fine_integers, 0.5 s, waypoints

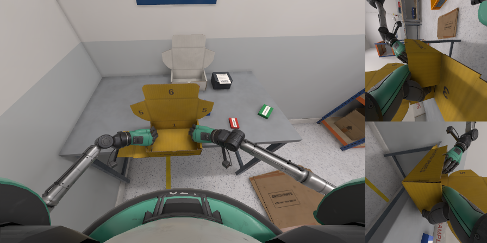R 412 -79 878, 68 1 -73, -2 100 -1, 6, tips 13 40 123, 21 60 125, 4 61 124, -13 61 121, -27 60 109. L 404 155 882, 74 -15 -66, 20 98 1, 0, tips 17 -42 123, 21 -55 126, 3 -51 126, -13 -48 122, -27 -49 108. Base. Head 0 52. Camera 85 0 1417, 60 0 -80, 0 -100 0
41224,-7892,87786,-249,23955,-5,553,1270,3966,12313,2071,5951,12472,371,6086,12418,-1302,6053,12138,-2742,6005,10905,40355,15452,88158,2376,22780,-981,0,1654,-4205,12298,2060,-5453,12618,302,-5063,12586,-1285,-4792,12214,-2674,-4924,10824,0,0,0,-6,8989

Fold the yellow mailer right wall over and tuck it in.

41232,-7781,87761,-279,23931,59,896,1271,3833,12328,2081,6169,12493,370,6273,12441,-1307,6247,12158,-2722,6199,10914,40302,15266,87835,2429,22590,-1101,274,1696,-3777,12335,2068,-5863,12656,272,-5371,12605,-1306,-5146,12249,-2672,-5242,10822,1,0,-2,-24,8988
